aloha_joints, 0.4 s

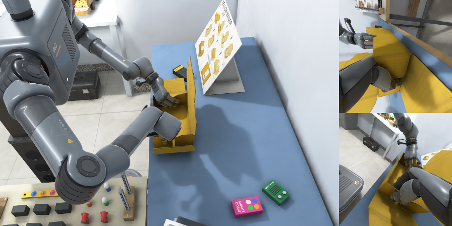R joints 43 64 -75 119 84 -39 -37, 405 -92 51, -5 0 -100, 0 100 0, 0, tips 17 38 124, 24 52 124, 6 53 124, -13 53 121. L joints -10 45 -39 117 33 -20 -69, 458 130 22, 74 -2 -67, 2 100 -1, 0, tips 17 -39 123, 24 -54 124, 6 -52 125, -13 -51 121. Torso joints 760. Base. Camera 456 -792 932, -2 69 -72, 100 -5 -8
[-0.177, 0.782, -0.688, 2.034, 0.573, -0.354, -1.197, 0.00, 0.017, -0.039, 0.123, 0.024, -0.054, 0.124, 0.006, -0.052, 0.125, -0.013, -0.051, 0.121, 0.751, 1.115, -1.314, 2.069, 1.472, -0.684, -0.643, 0.00, 0.017, 0.038, 0.124, 0.024, 0.052, 0.124, 0.006, 0.053, 0.124, -0.013, 0.053, 0.121, 0.760, 0.000, 0.000, 0.000]

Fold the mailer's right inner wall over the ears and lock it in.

[-0.186, 0.775, -0.696, 2.006, 0.564, -0.305, -1.223, 0.00, 0.021, -0.060, 0.114, 0.023, -0.043, 0.119, 0.006, -0.045, 0.122, -0.013, -0.048, 0.119, 0.763, 1.155, -1.290, 2.119, 1.488, -0.699, -0.624, 0.01, 0.017, 0.037, 0.124, 0.024, 0.054, 0.124, 0.006, 0.054, 0.124, -0.013, 0.054, 0.121, 0.759, 0.000, 0.000, 0.000]
